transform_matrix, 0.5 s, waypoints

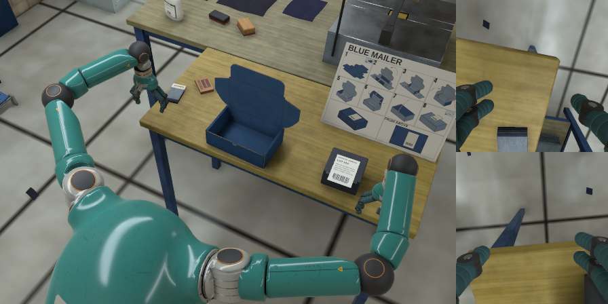R 536 -487 861, -1 1 -100, 0 100 1, 94, tips 0 -56 146, 12 55 147, -12 55 147. L 567 394 868, 1 0 -100, -19 98 0, 86, tips 0 52 146, 12 -51 147, -12 -51 147. Base. Camera -274 -467 1976, 55 34 -77, 52 -86 -1
right matrix: -1.000 -0.005 -0.005 0.536 -0.005 1.000 0.007 -0.487 0.005 0.007 -1.000 0.861; gripper: 0.094; thumb: 0.000 -0.056 0.146; index: 0.012 0.055 0.147; middle: -0.012 0.055 0.147
left matrix: -0.983 -0.186 0.006 0.567 -0.186 0.983 0.000 0.394 -0.006 -0.001 -1.000 0.868; gripper: 0.086; thumb: 0.000 0.052 0.146; index: 0.012 -0.051 0.147; middle: -0.012 -0.051 0.147
base: 0.000 0.000 0.000

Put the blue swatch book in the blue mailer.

right matrix: -1.000 0.006 -0.006 0.538 0.006 1.000 0.012 -0.488 0.006 0.012 -1.000 0.859; gripper: 0.095
left matrix: -0.983 -0.181 0.002 0.569 -0.181 0.983 0.001 0.394 -0.002 0.001 -1.000 0.867; thumb: 0.000 0.053 0.146; middle: -0.012 -0.051 0.146
base: 0.102 -0.016 0.022
